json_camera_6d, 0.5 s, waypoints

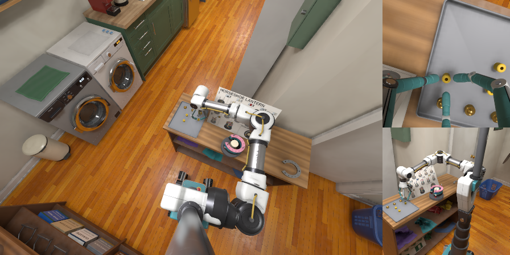R 59 -79 1092, 0 42 91, -79 -55 26, 30, tips 0 -21 200, 19 10 200, -19 11 199. Base. Camera 1015, 0 -42 -91
{"arm": {"position": [0.059, -0.079, 1.092], "rotation": [-0.609, 0.720, -0.334, -0.793, -0.552, 0.256], "gripper": 0.030, "thumb": [0.000, -0.021, 0.200], "index": [0.019, 0.010, 0.200], "middle": [-0.019, 0.011, 0.199]}, "base": [0.000, 0.000, 0.000]}

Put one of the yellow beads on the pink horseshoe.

{"arm": {"position": [0.060, -0.065, 1.124], "rotation": [-0.610, 0.720, -0.331, -0.792, -0.555, 0.255], "gripper": 0.031, "thumb": [0.000, -0.021, 0.200], "index": [0.019, 0.011, 0.200], "middle": [-0.019, 0.011, 0.199]}, "base": [0.000, 0.000, 0.000]}
